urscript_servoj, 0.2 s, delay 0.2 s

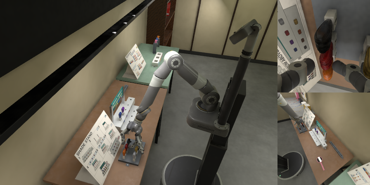R joints -22 42 13 117 -60 -14 -84, 513 400 955, 22 51 -83, -97 1 -25, 29, tips 0 -27 176, 30 119 162, 0 25 178, -30 125 157. Torso joints 884. Base. Camera 76 1270 2100, 31 -75 -58, -92 -40 3
servoj([-0.3901, 0.7342, 0.2231, 2.0355, -1.0445, -0.2485, -1.4738])
rq_move(206)
set_thumb([0.000, -0.027, 0.176])
set_index([0.030, 0.119, 0.162])
set_middle([0.000, 0.025, 0.178])
set_ring([-0.030, 0.125, 0.157])
set_torso([0.884])
set_base([0.000, 0.000, 0.0000])

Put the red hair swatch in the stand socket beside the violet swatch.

servoj([-0.4159, 0.7532, 0.1912, 2.0283, -1.0005, -0.2761, -1.4995])
set_thumb([0.000, -0.028, 0.176])
set_index([0.030, 0.124, 0.156])
set_ring([-0.030, 0.126, 0.156])
set_base([0.000, 0.000, -0.0003])
